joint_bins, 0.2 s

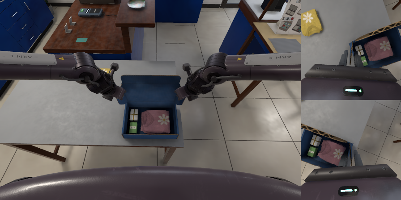R joints 100 43 -124 109 -45 -18 -55, 518 -153 223, 38 12 -92, 42 -91 5, 19. L joints 101 42 -125 109 -44 -18 -55, 520 151 223, 38 -13 -92, -43 -90 -5, 19. Torso joints 912. Base. Head 0 57. Camera 127 0 789, 54 0 -84, 0 -100 0

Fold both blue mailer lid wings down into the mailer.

128 128 128 127 128 128 128 43 128 128 128 127 128 128 128 45 128 128 128 128 128 128
